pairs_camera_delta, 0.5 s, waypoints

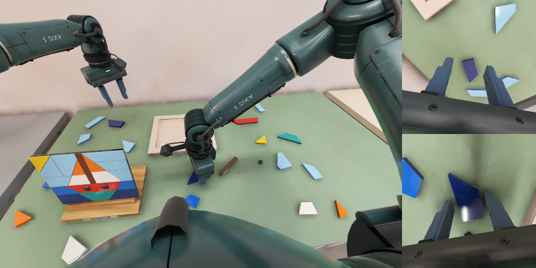R -6 127 493, 0 69 72, -34 -68 65, 47. L -301 -127 550, 0 70 72, -63 56 -54, 47. Base. Head -8 46. Camera 460, 0 -70 -72

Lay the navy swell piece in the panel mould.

R: position x=+0 y=+0 z=+1 rotation rx=+0.0 ry=+0.4 rz=+0.4 grip=-22 | L: position x=+0 y=+0 z=+0 | base forward=+0 left=+0 turn_left=+0.0
